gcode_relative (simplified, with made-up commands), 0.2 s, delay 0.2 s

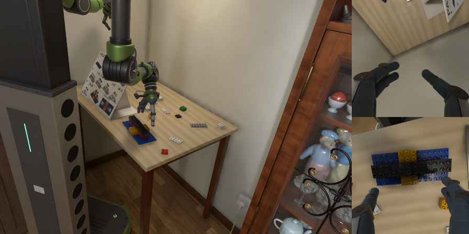R 318 -231 87, -8 10 -99, 66 75 2, 125, tips 0 -73 147, 12 69 148, -12 70 148. L 782 205 403, 37 1 -93, -35 93 -13, 44, tips 0 31 145, 12 -30 147, -12 -30 147. Base. Camera -706 -623 698, 85 20 -48, 28 -95 11

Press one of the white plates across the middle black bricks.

T1 G91 G1 X-0.6 Y-5.2 Z-1.0 A-0.5 B-0.2 C-1.7 S115.5
T1 M100 (thumb) 0.0 10.2 -0.1
T1 M100 (index) 0.0 -10.0 0.4
T1 M100 (middle) 0.0 -10.7 0.3
T2 G91 G1 X0.0 Y0.0 Z0.0 A0.0 B0.0 C0.0 S44.3
